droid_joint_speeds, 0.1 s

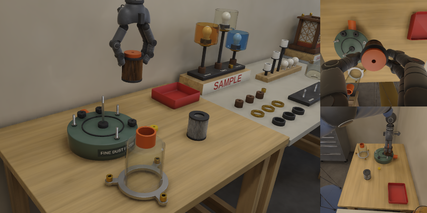R joints 122 24 -126 87 -70 30 -92, 870 -173 1042, 0 0 -100, -48 -88 0, 64, tips 0 -43 177, 15 44 178, -15 42 178. Torso joints 635. Camera 387 713 1345, 35 -83 -43, -91 -41 7

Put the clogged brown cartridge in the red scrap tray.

[-0.08, 0.41, -0.01, 0.17, -0.06, -0.24, -0.25, 0.68, 0.000, 0.000, 0.000, 0.000, 0.000, 0.000, 0.000, 0.000, 0.000, 0.006]
